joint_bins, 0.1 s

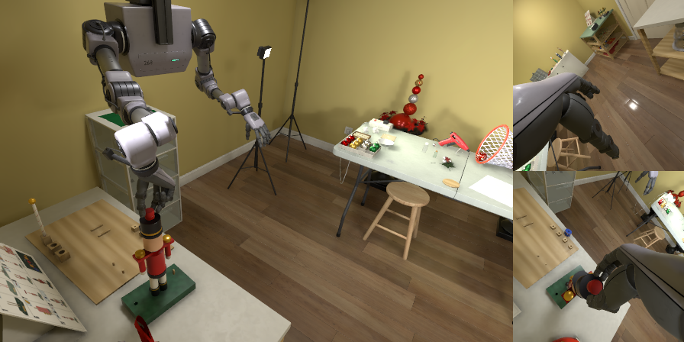R joints 65 10 33 19 -107 -120, 634 -365 358, 15 -31 -94, -40 85 -34, 37, tips 15 21 124, 23 73 125, 5 72 125, -11 40 66, -27 38 60. L joints -38 22 132 0 -52 15, 306 344 240, 10 12 -99, -99 6 -9, 96, tips 15 12 123, 26 -105 124, 5 -106 125, -16 -106 122, -40 -102 103. Torso joints 774. Base. Camera 1290 -635 898, -60 61 -51, 68 73 7

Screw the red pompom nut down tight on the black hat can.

128 128 128 128 128 128 76 128 129 128 128 128 128 128 128 128 128 128 128 128 128 128 128 128 128 128 128 128 255 128 128 128 128 128 128 128 128 128 128 128 128 128 128 128 128 128 128 128
